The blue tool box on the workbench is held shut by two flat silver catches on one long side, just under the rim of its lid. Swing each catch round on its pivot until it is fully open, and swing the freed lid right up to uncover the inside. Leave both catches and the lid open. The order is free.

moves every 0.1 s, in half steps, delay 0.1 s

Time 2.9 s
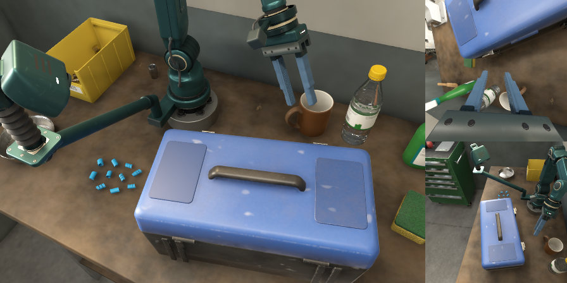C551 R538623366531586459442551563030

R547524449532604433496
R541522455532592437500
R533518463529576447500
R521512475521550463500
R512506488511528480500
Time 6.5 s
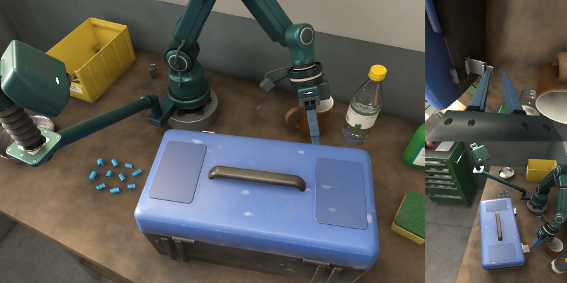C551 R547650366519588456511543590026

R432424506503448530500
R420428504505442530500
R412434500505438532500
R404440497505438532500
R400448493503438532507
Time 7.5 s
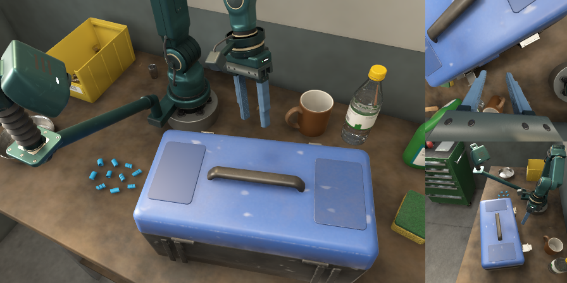C551 R508628364508596473424523561055

R386490495503426540503
R402498499503432538500
R424504500503444532500
R454504501503464520500
hold
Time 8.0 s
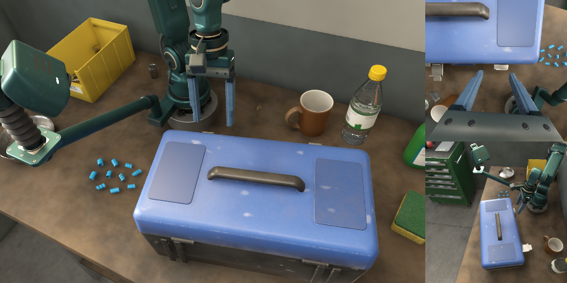C551 R490627364496597477403502522058

hold
R496500500
hold
hold
R498514496
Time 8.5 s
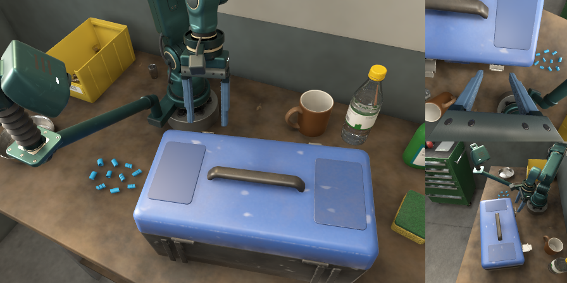C551 R489627364495597477402500520058

R498528490
R496538488
R496538488500500500494
R498528492
R500518494
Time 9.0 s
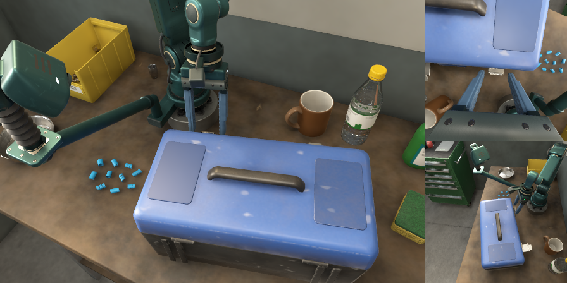C551 R488634362495597477402500520052

R500510498
hold
hold
R500500500500500500460
R500500500500500500460
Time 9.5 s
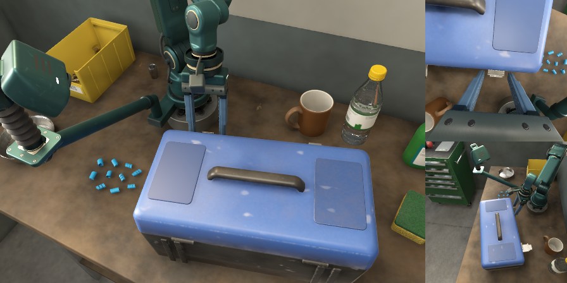C551 R488635362495597477402500520048

R500500498500500500460
R500500500500500500490
R500500500500500500490
R500500500498500500490
hold
R500502504492500502500
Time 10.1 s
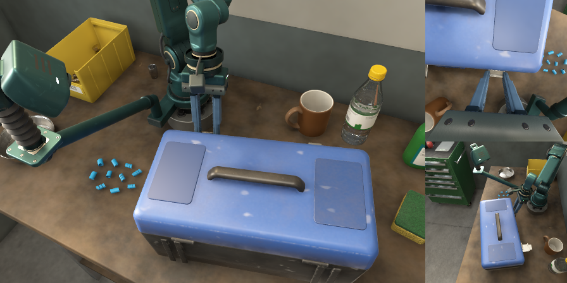C551 R488635362495597476402500520028

R500504508486500504500
R502506512478500505500
R502508518476500507500
R505510522480498505500
R505514526488498502500
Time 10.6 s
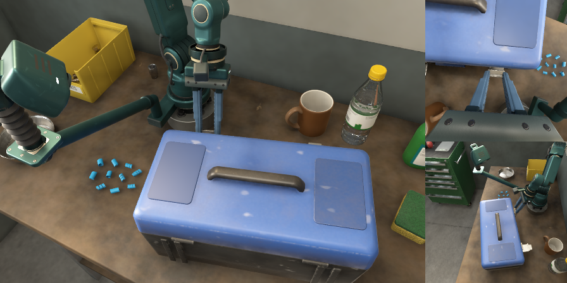C551 R488635364492592463402500520028

R507520532500500500500
R507528536512500498500
R507536538520500495500
R507542534524500495500
R505548526526500495500
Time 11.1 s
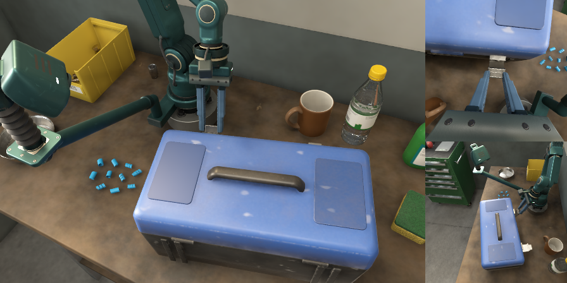C551 R490641371494595468402500520028

R505550520526500495500
R502550512524500495500
R500550504520500495500
R500548498518500498500
R498542494514500498500
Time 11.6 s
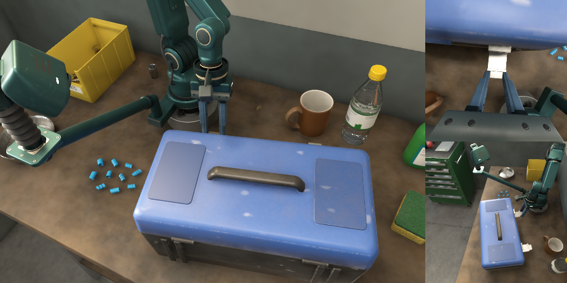C551 R490651373497599483402500520028

R498528494
hold
R500508498502500500500
hold
hold
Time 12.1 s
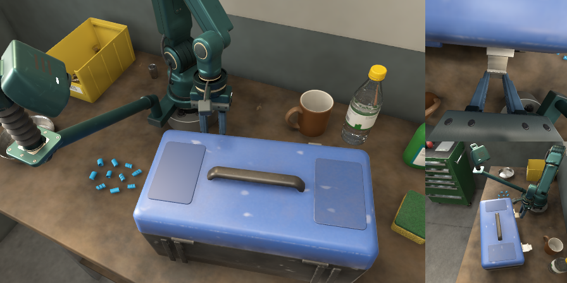C551 R490654373498599487402500520028

hold
R500508498500500500530
hold
hold
hold
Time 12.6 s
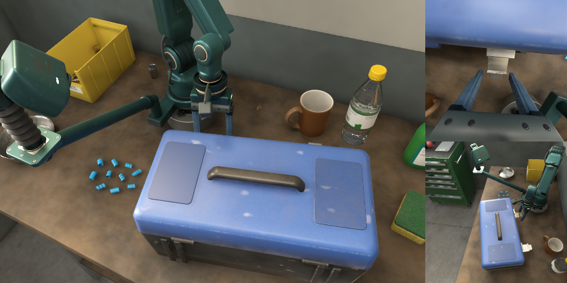C551 R490655373498599488402500520058

R498482496494500502500
R498454488486500502500
R495428474474500505500
R493416462464500507500
R493424456462500507500
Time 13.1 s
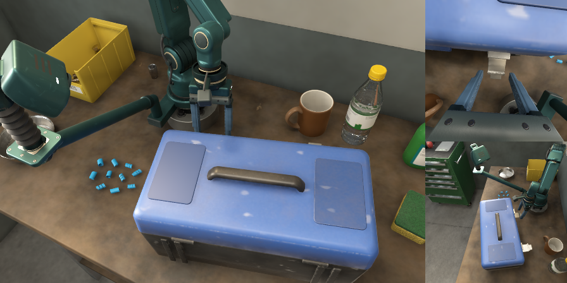C551 R489645369495597476402500519058

R493442458466500507500
R495464468476500505500
R495482480
R498492492
hold
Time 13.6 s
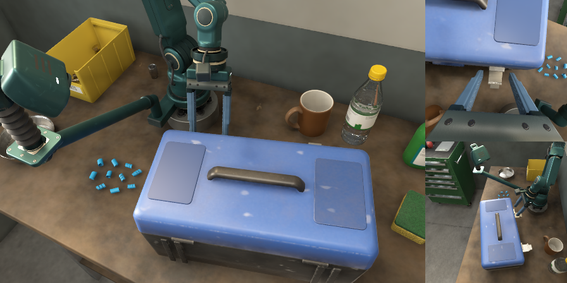C551 R488637363492592461402500519058

hold
hold
R498510494
R496518488500500500494
R496520486
R496514490
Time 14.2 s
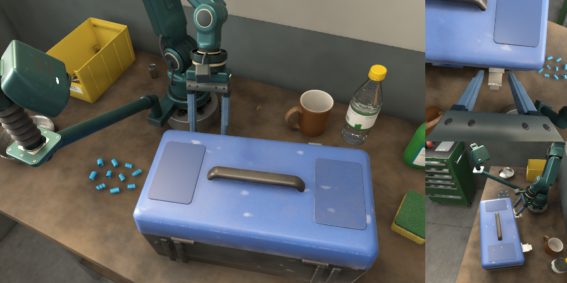C551 R488639362492592461402500519052

R498508494
hold
hold
R500500500500500500460
R500500500500500500460
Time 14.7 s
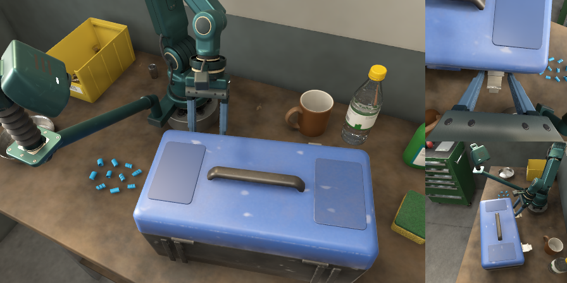C551 R487640361492592461402500519052

R500502500500500500460
R500502500500500500490
R500502500500500500490
R500502500500500500490
R500498500498500500500
R498480498494500502500
R498454496490500502500
R498424488484500504500
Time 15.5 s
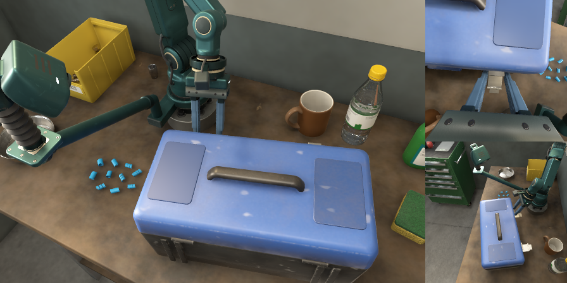C551 R488639361492591460402500519036

R495404480478500505500
R495390470474500505500
R493386460472500505500
R491390450478500505500
R488396442
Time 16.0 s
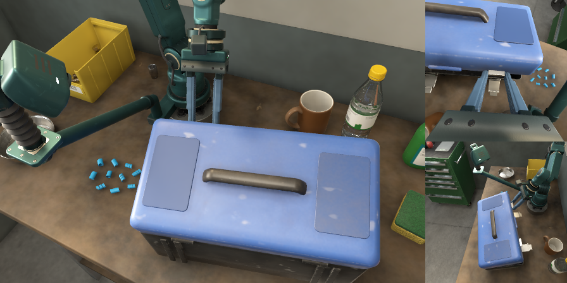C551 R487619356490584447402500519036

R486404432490500502500
R486410426
R484416416490500502500
R482424410490500502500
R481432404488500502500
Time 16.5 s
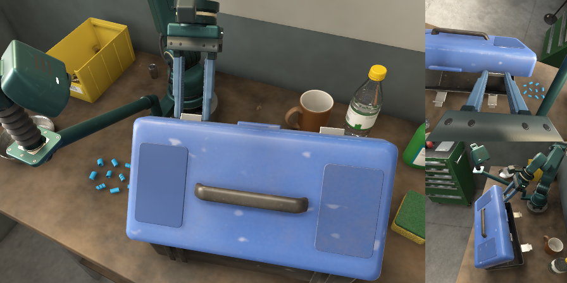C551 R484600342489581443402500520036

R479440399488500502500
R479448393486500504500
R479458391484500502500
R479468387482500504500
R477478385480500505500
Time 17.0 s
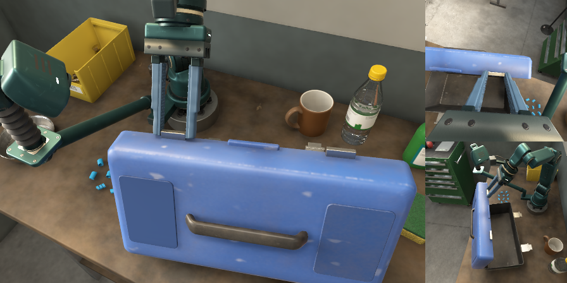C551 R480589321488577437402500519036

R479490389482500504500
R481500400484500502500
R484506418488500502500
R488508438492500502500
R493506462
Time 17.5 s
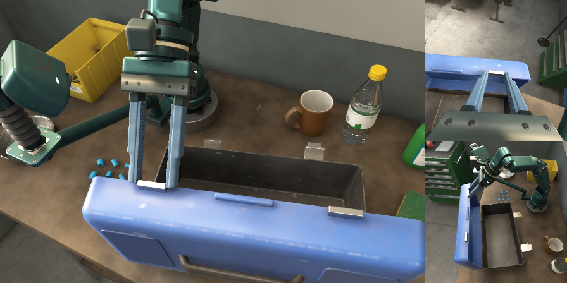C551 R476588300486570429402500519036

hold
R500500496498500500500
R500500500
hold
hold
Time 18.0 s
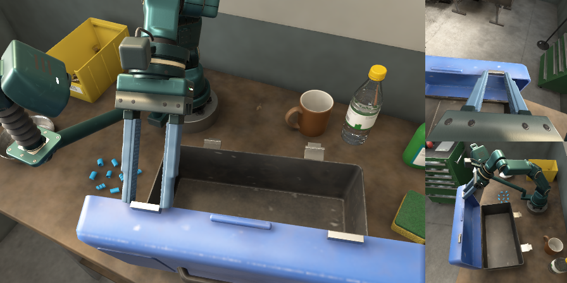C551 R475588297486568428402500519036

hold
R500502500500500500522
hold
hold
hold
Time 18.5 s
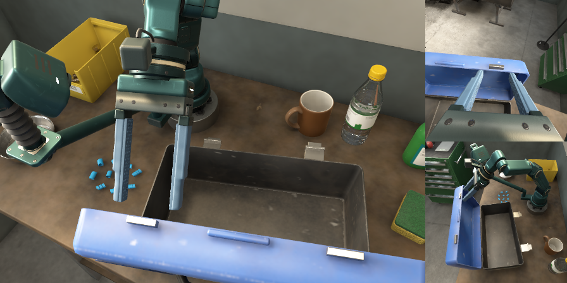C551 R475589297486568428402500519058

R506500514502500500500
R517502542506500498500
R532506571510500498500
R549512597512500498500
R565522608514500498500
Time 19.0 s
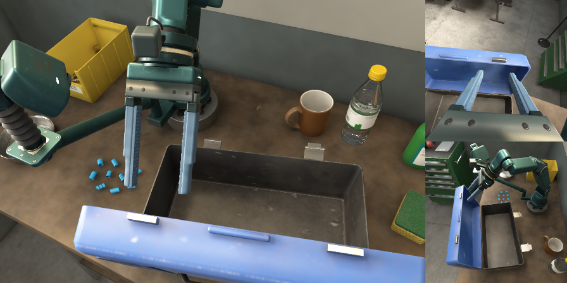C551 R479589306486571431402500519058

R575530610516500498500
R581538608516500498500
R585544602516500498500
R589550598514500498500
R590554592514500496500
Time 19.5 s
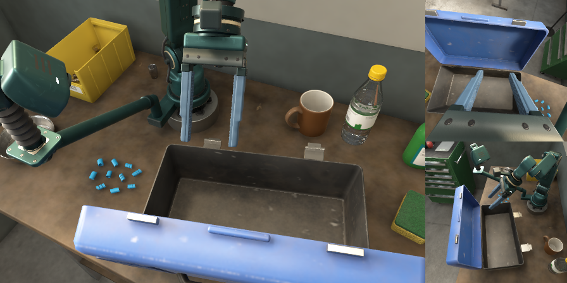C551 R496597328487578439402499519058

R594558588514500496500
R596560586514500496500
R596564582514500498500
R596568580514500498500
R596572576516500498500
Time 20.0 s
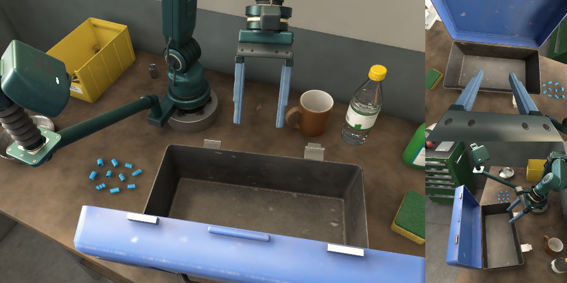C551 R516609345489583445402500519058

R596576574516500496500
R596580570514500496500
R594584566
R588590560
R583596554
